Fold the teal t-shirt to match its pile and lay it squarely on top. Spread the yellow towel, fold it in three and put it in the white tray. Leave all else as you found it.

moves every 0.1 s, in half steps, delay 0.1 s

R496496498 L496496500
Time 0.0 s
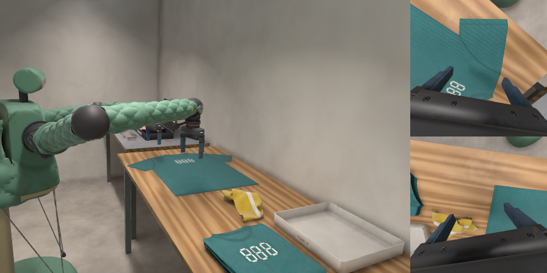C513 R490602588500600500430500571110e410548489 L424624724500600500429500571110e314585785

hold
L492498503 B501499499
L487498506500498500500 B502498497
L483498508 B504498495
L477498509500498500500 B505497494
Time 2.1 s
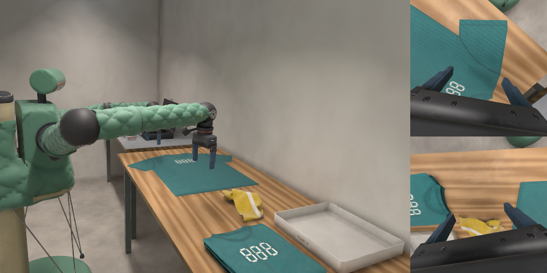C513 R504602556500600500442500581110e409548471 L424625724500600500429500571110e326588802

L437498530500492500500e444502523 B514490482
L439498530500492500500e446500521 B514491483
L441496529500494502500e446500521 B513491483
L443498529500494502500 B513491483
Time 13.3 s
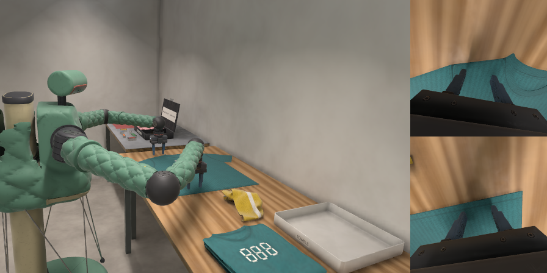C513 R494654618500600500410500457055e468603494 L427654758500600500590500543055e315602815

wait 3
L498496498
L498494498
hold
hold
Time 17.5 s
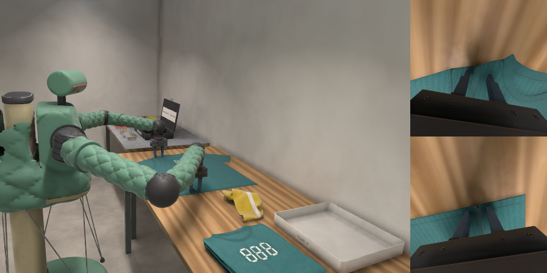C513 R495660618500600500410500457035e468605495 L428660758501600500590500543037e315604815

hold
R498504498
hold
R498502498500500500494 L498504498500500500494
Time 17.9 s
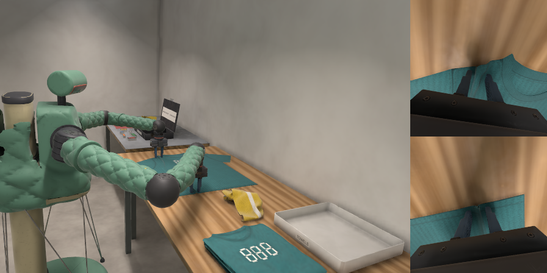C513 R495660618500600500410500457031e468605495 L428660758501600500590500543031e315604815

hold
L498502500
hold
R498504498500500500494 L498502500500500502494
hold
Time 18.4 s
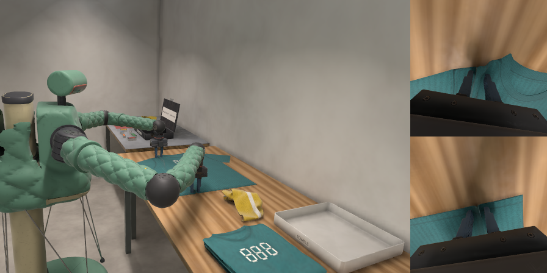C513 R495660618500600500410500457020e468605495 L428660758501600500590500543019e315604815

R498502498498500500497
hold
R500504500500500500496 L498504498500500500493
hold
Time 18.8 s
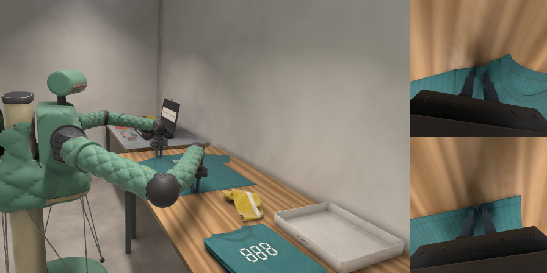C513 R495660618500600499410500457014e468605495 L428660758500600500590500543013e315604815

R498502498 L498502498
hold
R498502498500500500495 L498502498500500500496
hold
L498504498500500500497
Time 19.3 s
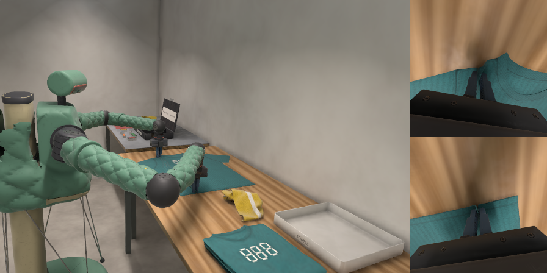C513 R495660618500600500410500457007e468605495 L428660758500600500590500543009e315604815

hold
R500504498500500500495 L498502500
hold
hold
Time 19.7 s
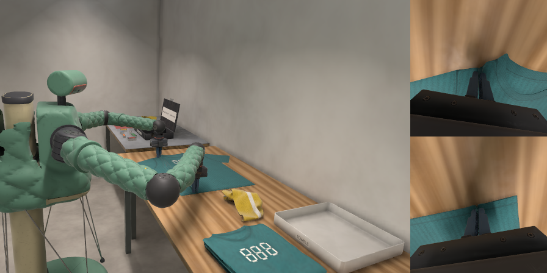C513 R495660618500600500410500457004e468605495 L428660758500600500590500543005e315604815

R498502498
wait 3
R498504498
hold
hold
R500502498
L500504500
R498504498
hold
L498502498
hold
R498502498
hold
L498504500
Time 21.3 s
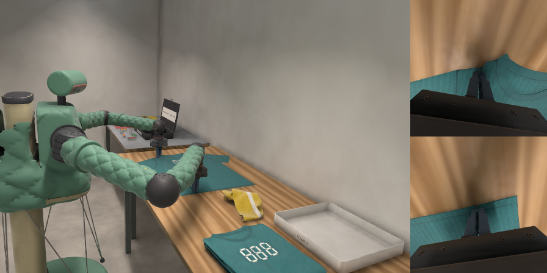C513 R495660618500600500410500457004e468606495 L428660758500600500590500543005e315604815

hold
hold
L500502500
R498504498
hold
L498504498
hold
L498502500
hold
R498502498
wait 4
R498504498
hold
hold
L498504498
R498502498
L498502500
hold
hold
R498504498
hold
hold
hold
R498502498
hold
hold
hold
R498504498
hold
hold
hold
R498502498 L498504498
hold
hold
R498500498 L498500500
R500490498e505494507 L498492500e510494497
R500476498e505478507 L498476498e510478499
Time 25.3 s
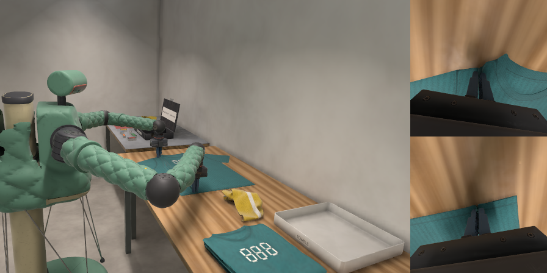C513 R495660618500600500410500457004e468606495 L428660758500600500590500543005e315605815

R498460500e505468507 L498460498e510468499
R496450498e505464507 L498448498e510464499
R498450498e505462507 L498452500e510462499
R498458498e505466509 L498458500e510466499
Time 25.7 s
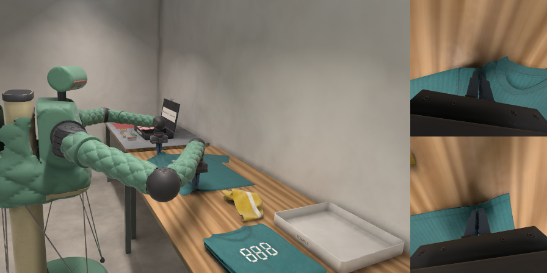C513 R495652618500600500410500457004e468599495 L428652758500600500590500543005e315598815

R500460500e505468509 L498460500e510468499
R500462500e505468509 L498462500e510466499
R498464498e505466507 L498464498e510466499
R498464498e505468507 L498464498e510470499
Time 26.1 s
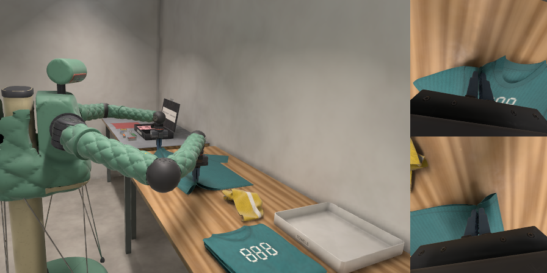C513 R495644618500600500410500457004e468591495 L428644758500600500590500543005e315589815

R498462498e505472509 L498464500e510472499
R498464500e505472509 L498462500e510470499
R498464500e505468509 L498462498e510468499
R500458500e505462509 L500458498e512464499
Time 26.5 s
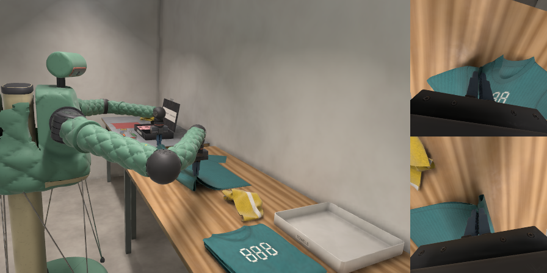C513 R495637618500600500410500457004e468583495 L428637758500600500590500543005e315582815

R498456498e505460507 L498456500e512462499
R498458498e505466507 L498460500e510464499
R498458498e505466509 L498460500e510464499
R498466498e505466509 L498464498e510466499
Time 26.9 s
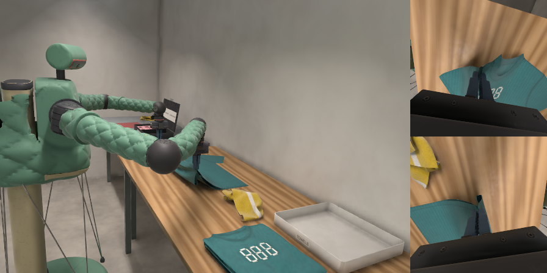C513 R495628618500600500410500457004e468574495 L428628758500600500590500543005e315573815

R498476498e505474509 L498476498e510474499
hold
hold
R500498500
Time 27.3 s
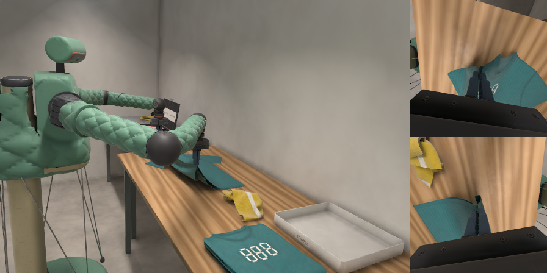C513 R495623618500600500410500457004e468568494 L428623758500600500590500543005e315567815

hold
hold
hold
hold
L498496500
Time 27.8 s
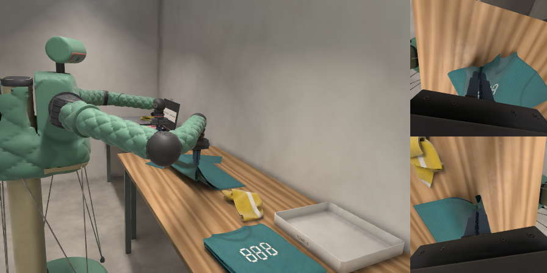C513 R495623618500600500410500457004e468568495 L428623758500600500590500543005e315567815

hold
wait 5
R496486497 L496486498
R493472495 L492472497
R491456491 L488456497
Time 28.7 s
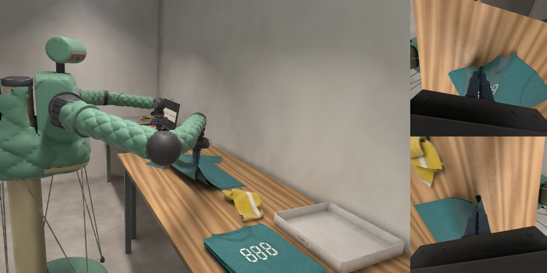C513 R495621618500600500410500457004e468568494 L428622758500600500590500543005e315567815

R489446489 L484446498
R486436488 L483436496
R484434488 L483432494
R486430488 L481430496
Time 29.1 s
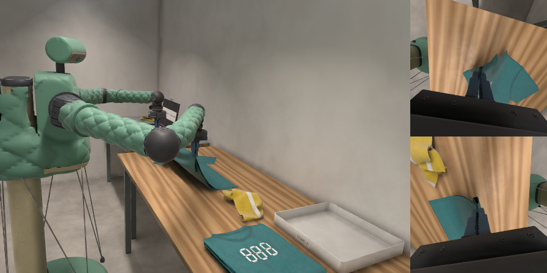C513 R493610616500600500410500457004e467565492 L425610757501600500590500543005e313564815

R486430488e502474500 L482430498
R484428488 L481430496
R484430488 L479430496e506472499
R486436488 L481434496
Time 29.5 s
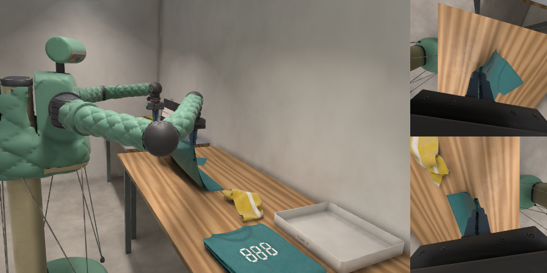C513 R490595613500600500410500457004e466559491 L421595757501600500590500543005e311559816

R488442487 L483440496
R491454491 L488454497
R493466495 L492468499
R496482497 L494482499
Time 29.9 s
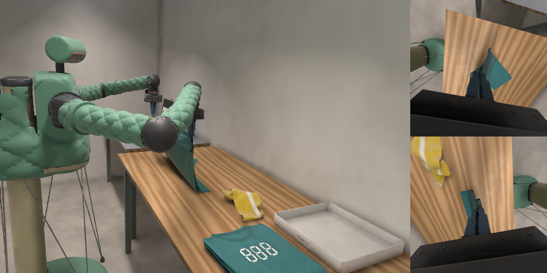C513 R488585611500600500410500457004e465555490 L418585756501600500590500543005e310554816

hold
hold
hold
hold
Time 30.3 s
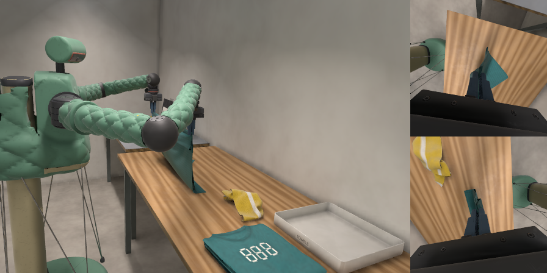C513 R487583611500600500410500457004e466555490 L418583756500600500590500543005e310554816

R498496498
hold
hold
hold
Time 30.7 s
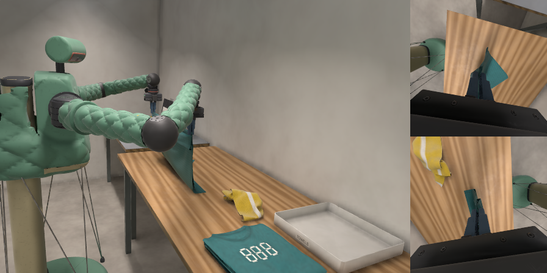C513 R487583611500600500410500457004e465555490 L418583756500600500590500543005e310554816

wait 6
R493486495 L494486499502498500500
R489474491502500498500 L487474495
R482462488502500496500 L479462492504500498500
R476452487502500496500 L475452491503500496500
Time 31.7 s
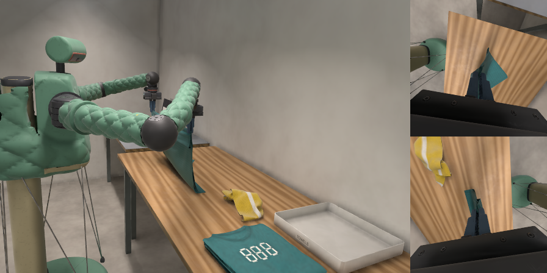C513 R486580610501600501410501457004e465554489 L417580755501600500590499544005e309553816

R472444483502500496500 L470444488503500496500
R470440482501500494500 L466440488503500496500
R468438482501500494500e493476491 L466440488503500496500
R466438482503500494500 L464440486502500496500e490480499
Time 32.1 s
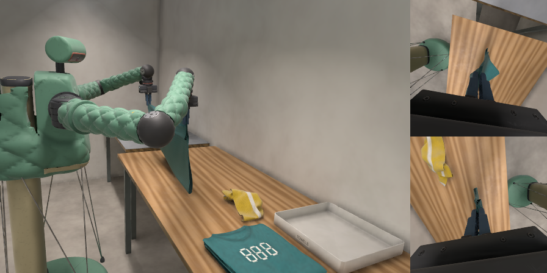C513 R480568607505600502410505457004e463551486 L410568753505600503590494543005e306550816

R465438480 L462440485503500496500e488474499
R465440480502500496500 L462440485503500496500
R463442480501500494500 L464442484503500496500
R463442480503500494500 L464442484503500496500
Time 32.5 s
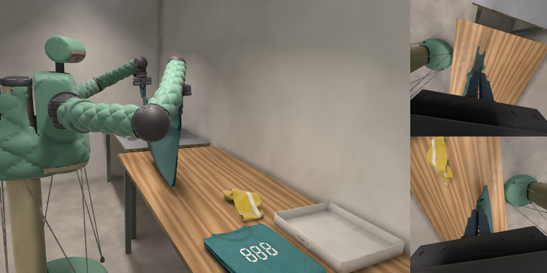C513 R473556603509600504410510457004e460545483 L403556749509599505590490543005e302545815

R463442480503500494500 L462442483503500496500
R461442481501500494500 L460444483503500494500
R459442481502500496500 L458444483
R459444479502500496500 L458444483502500496500
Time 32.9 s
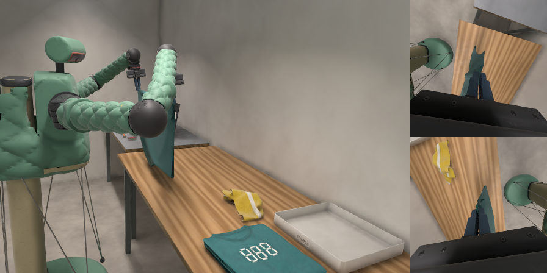C513 R465544599513599507411515457004e458542481 L395544746513599507589485543005e300541815

R459446479501500494500 L459446481503500496500
R457448479501500494500 L457448479503500496500
R459450479502500496500 L457450479e494476497
R464456482502500496500 L462456483502500498500e494478497
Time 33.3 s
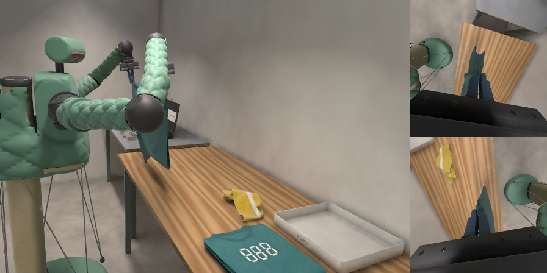C513 R458534596516598508411518458004e456538480 L388534742516598508589482543005e298537814

R470464486 L470466488502500498500e500488498
R478474489500500498500 L479476491502500498500
R489486493 L487486495
hold
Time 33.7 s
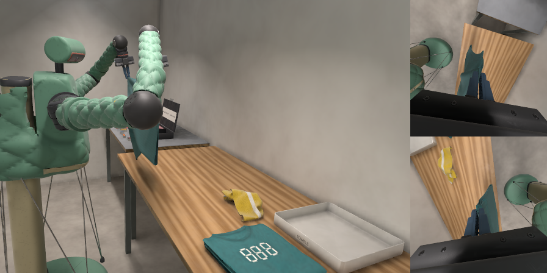C513 R451527592519598509412521458004e455535479 L381527739519598510588479542005e296533814

hold
hold
hold
R506498503 L506500503
